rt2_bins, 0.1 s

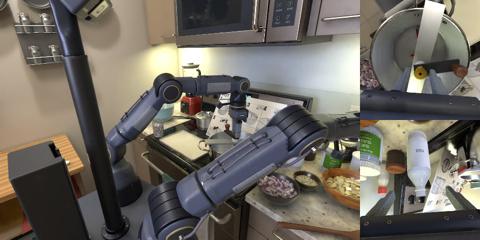R 714 -293 201, 56 61 -56, -74 67 0, 110. L 566 -44 181, 0 0 -100, 61 79 0, 40. Base. Camera -145 -499 585, 59 71 -37, 75 -65 -5

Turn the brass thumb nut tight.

0 128 128 128 128 128 128 0 128 128 127 128 128 141 162 128 128 128
